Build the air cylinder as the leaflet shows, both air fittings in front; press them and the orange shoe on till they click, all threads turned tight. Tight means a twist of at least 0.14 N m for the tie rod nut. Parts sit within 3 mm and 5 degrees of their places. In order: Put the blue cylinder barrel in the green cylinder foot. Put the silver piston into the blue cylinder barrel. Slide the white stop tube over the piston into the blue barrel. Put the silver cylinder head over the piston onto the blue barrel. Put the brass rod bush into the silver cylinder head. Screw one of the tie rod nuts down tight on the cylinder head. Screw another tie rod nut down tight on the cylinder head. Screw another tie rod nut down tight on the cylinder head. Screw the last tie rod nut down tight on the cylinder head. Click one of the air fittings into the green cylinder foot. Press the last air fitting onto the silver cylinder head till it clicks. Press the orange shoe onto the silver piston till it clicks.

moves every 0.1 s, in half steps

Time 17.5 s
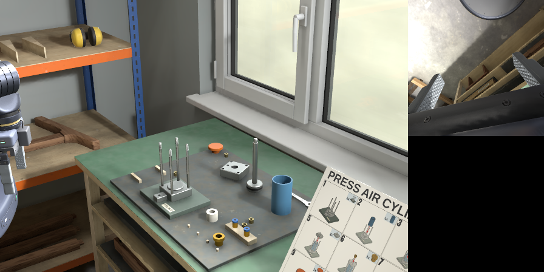C524 R389640512500600499490501599110e329548561

hold
B502497503
B508491512
B516482524
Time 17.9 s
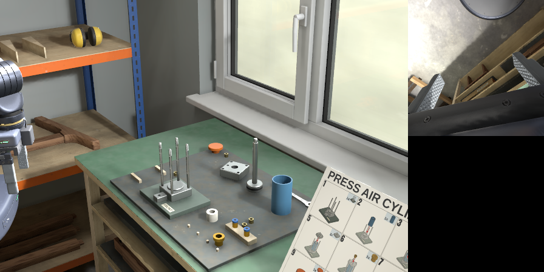C524 R392640512500600499487501599110e330548560

B524474535
B531467543
B536461551
B540457558
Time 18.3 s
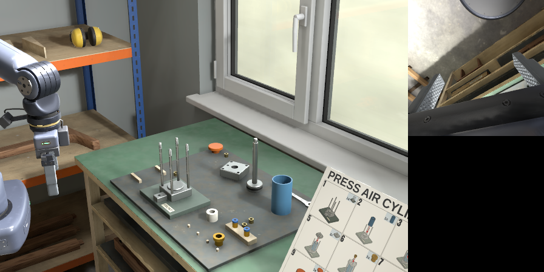C524 R414640510500600499473501596110e344548549

B543455562
B544455562
B543455561
B541457559
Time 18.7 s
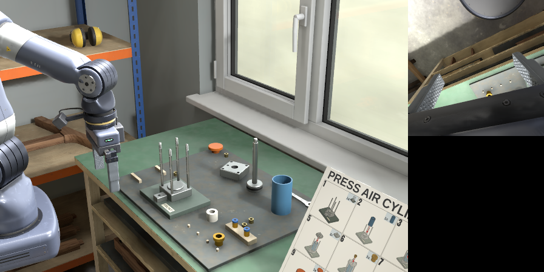C524 R444640512500600499455501590110e367548538

B537461552
B531467544
B524474535
B516482525
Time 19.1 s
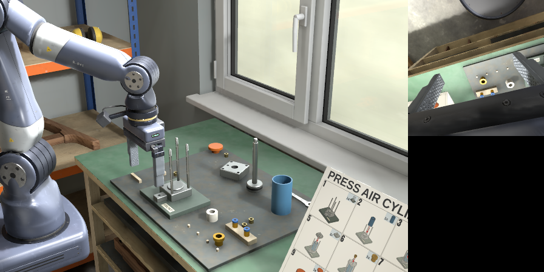C524 R463640517500600499445500583110e386548532

B509490514
hold
hold
hold
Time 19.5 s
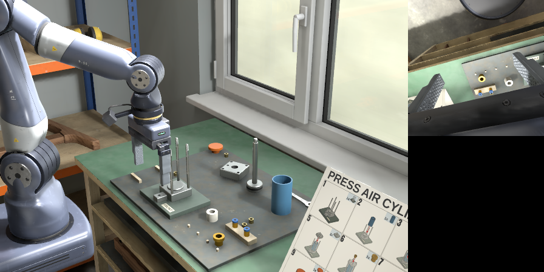C524 R464640518500600499443501582110e389548532

hold
hold
R515506510500500500469
R534512524
R556520539
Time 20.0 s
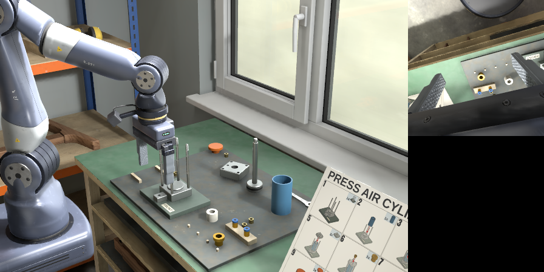C524 R468641520500600499443501582101e392548531

R571526549
R578528554
R581528557500498500500
R581528557
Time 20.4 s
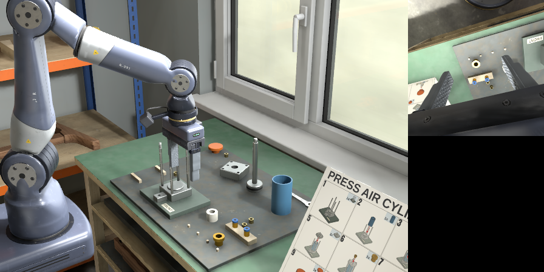C524 R485647532500600499443501582079e410550531

R579528556
R579528556
R580528554503500499500
R580528554
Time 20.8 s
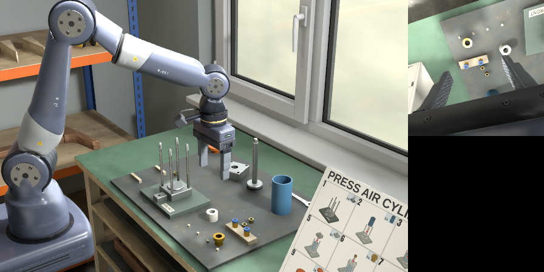C524 R503653544499600499442500582079e429556536

R580530554501498498500
R577528555
R579528556
R580528554
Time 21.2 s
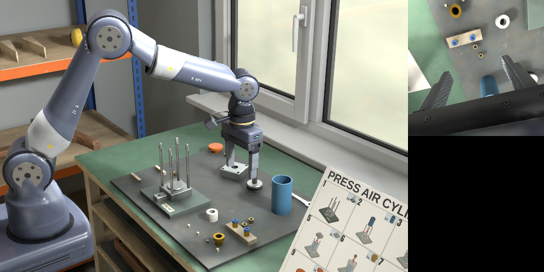C524 R520660556500600499442501581079e445567542

R580528554
R578526554502498501500
R577528555
R576528553
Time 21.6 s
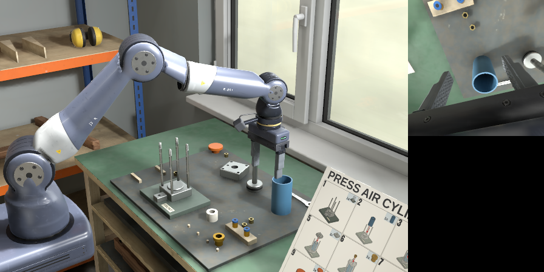C524 R538666569499600500441499581079e461583549

R569526548
R547530533
R522532515
R507516503
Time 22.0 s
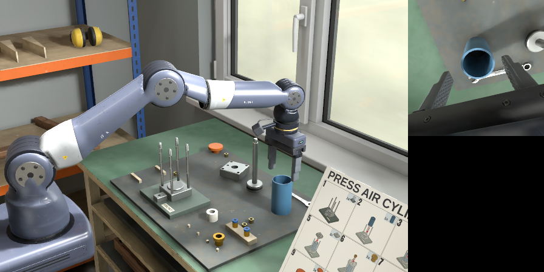C524 R549673576499600500441500581079e470599554

hold
hold
hold
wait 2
R496498499
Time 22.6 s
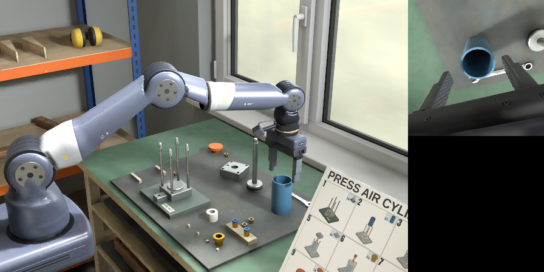C524 R550674576499600500441500581079e470599554

hold
hold
hold
R498514499
R496530500
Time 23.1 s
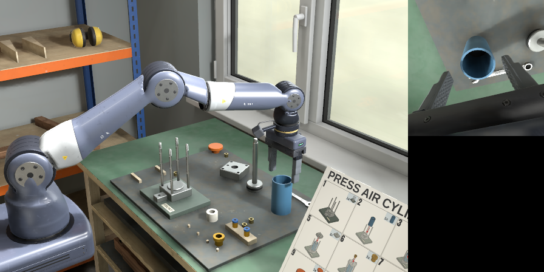C524 R549675576499600500441500581079e470599554

R495538502
R495534502
R497520501
R498506499
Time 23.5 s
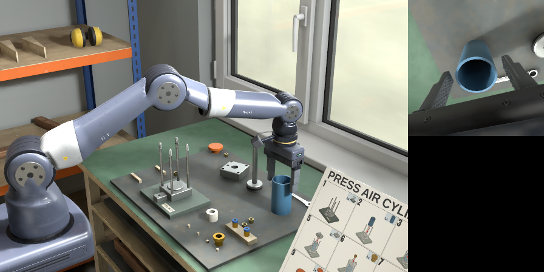C524 R549682577499600500441500581079e471601555

hold
hold
R498498499501500498460
R498498499501500498460
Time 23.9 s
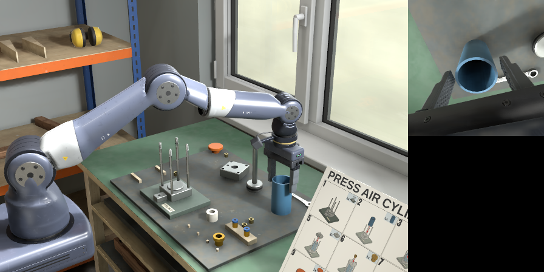C524 R549682577500600500441500581068e471601554

R498498499500500500460
R498498499500500500460
R498498499500500500460
R498498499500500500490
R498494499500500500490
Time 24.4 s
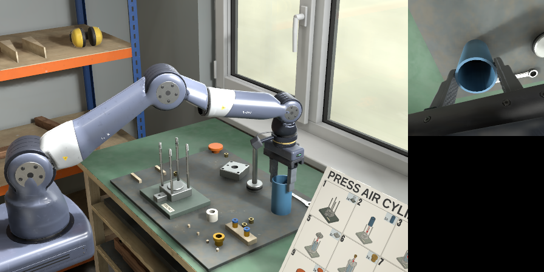C524 R549682577500600500441500581056e471600554

R498476499500500500490
R498454499
R491426501
R480404503
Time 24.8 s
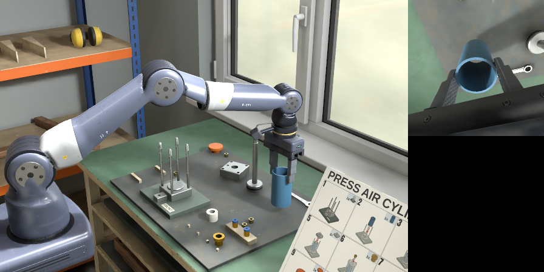C524 R548673577500600500441500581056e469597554

R463400507
R446410511
R430424516
R418432518
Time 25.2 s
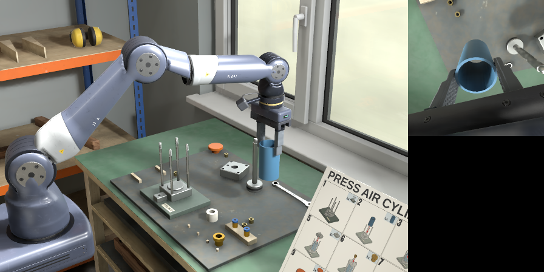C524 R537654580500600500441500581056e458581554

R411442519499502502500
R407448520
R407450520502502501500
R409450521502502501500
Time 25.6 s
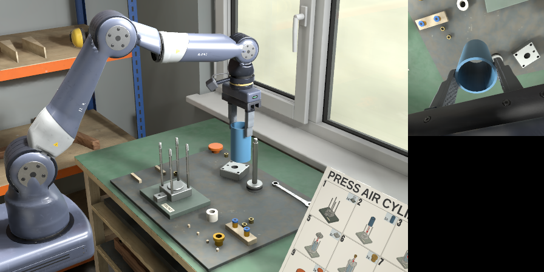C524 R517642584500600500442500582056e441566552

R407448520
R407448520
R409448521499502502500
R409450521
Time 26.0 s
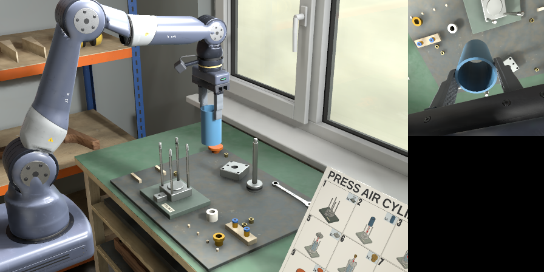C524 R497631589500600500443500582056e425556549

R407450520
R409458519
R418492518502502501500
R432528515
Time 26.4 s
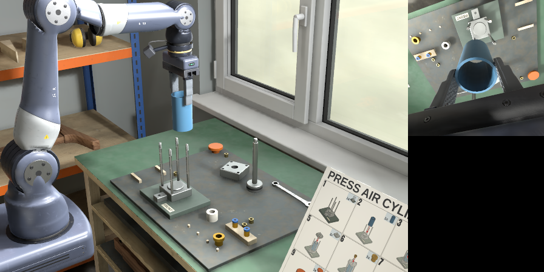C524 R477625594500600501444499583056e410551545

R461544506
R487544501499500502500
R500528500
hold
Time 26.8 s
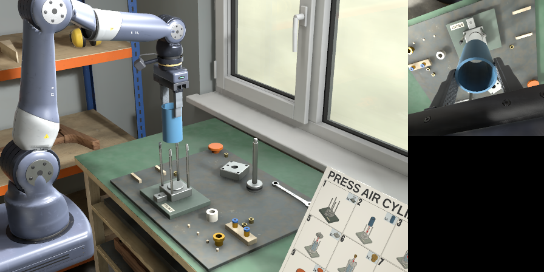C524 R472634595499600500444499583056e409551545

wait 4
R501498498
hold
hold
R501510498501500498500
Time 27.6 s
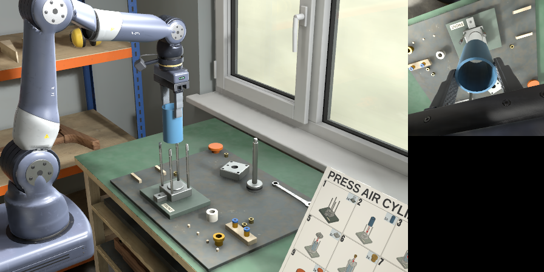C524 R473634595499600501444499583056e409551545

R500526500
R498544499499500497500
R499560497
R499568497
